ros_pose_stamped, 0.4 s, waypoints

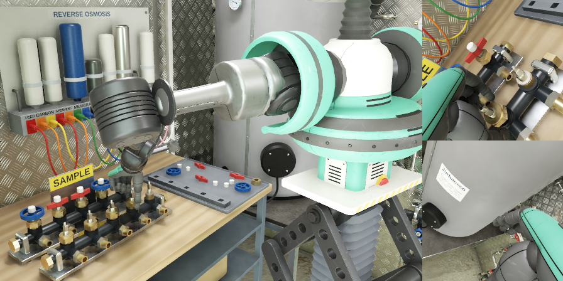R 264 -355 486, -1 0 -100, 88 -48 -1, 96, tips 15 -12 123, 21 106 124, 4 106 125, -13 107 122, -28 104 102. L 410 355 87, -1 0 -100, -100 5 1, 29, tips 15 -17 124, 15 -77 125, 6 -44 74, -10 -40 66, -21 -39 59. Base. Camera -505 753 597, 77 -56 -32, -58 -81 1
right_pose: {position: {x: 0.2645, y: -0.3547, z: 0.4859}, orientation: {x: -0.859, y: -0.512, z: 0.004, w: 0.004}}
right_gripper: {position: 0.0960}
right_thumb: {thumb_x: 0.0150, thumb_y: -0.0120, thumb_z: 0.1231}
right_index: {index_x: 0.0211, index_y: 0.1057, index_z: 0.1242}
right_middle: {middle_x: 0.0040, middle_y: 0.1063, middle_z: 0.1253}
right_ring: {ring_x: -0.0125, ring_y: 0.1067, ring_z: 0.1216}
right_little: {little_x: -0.0282, little_y: 0.1044, little_z: 0.1022}
left_pose: {position: {x: 0.4101, y: 0.3550, z: 0.0873}, orientation: {x: 0.689, y: -0.724, z: -0.005, w: 0.003}}
left_gripper: {position: 0.0289}
left_thumb: {thumb_x: 0.0153, thumb_y: -0.0167, thumb_z: 0.1242}
left_index: {index_x: 0.0150, index_y: -0.0772, index_z: 0.1253}
left_middle: {middle_x: 0.0060, middle_y: -0.0441, middle_z: 0.0743}
left_ring: {ring_x: -0.0096, ring_y: -0.0401, ring_z: 0.0660}
left_little: {little_x: -0.0214, little_y: -0.0393, little_z: 0.0593}
base: {forward: 0.0000, left: 0.0000, turn_left: 0.000}

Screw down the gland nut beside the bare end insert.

right_pose: {position: {x: 0.2644, y: -0.3548, z: 0.4860}, orientation: {x: -0.859, y: -0.512, z: 0.004, w: 0.004}}
left_pose: {position: {x: 0.4106, y: 0.3557, z: 0.0866}, orientation: {x: 0.931, y: -0.365, z: -0.005, w: -0.002}}
left_gripper: {position: 0.0288}
left_thumb: {thumb_x: 0.0152, thumb_y: -0.0168, thumb_z: 0.1242}
left_index: {index_x: 0.0149, index_y: -0.0763, index_z: 0.1252}
left_middle: {middle_x: 0.0059, middle_y: -0.0439, middle_z: 0.0747}
left_ring: {ring_x: -0.0097, ring_y: -0.0402, ring_z: 0.0658}
left_little: {little_x: -0.0213, little_y: -0.0393, little_z: 0.0593}
